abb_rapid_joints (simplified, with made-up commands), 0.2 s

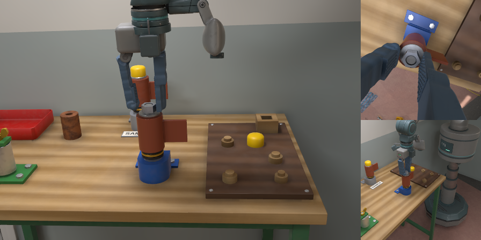R joints -16 59 62 0 58 -93, 714 199 144, 0 0 -100, -95 -32 0, 33. Torso joints 330. Camera 424 831 399, 33 -86 -39, -94 -34 -5
MoveAbsJ [-16.2,59.2,62.4,0.3,58.3,-92.8], v10, fine, tool0;
g_MoveTo 32.8;
Set_torso [329.8];

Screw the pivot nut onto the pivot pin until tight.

MoveAbsJ [-15.6,59.8,61.1,0.1,59.1,-124.2], v40, fine, tool0;
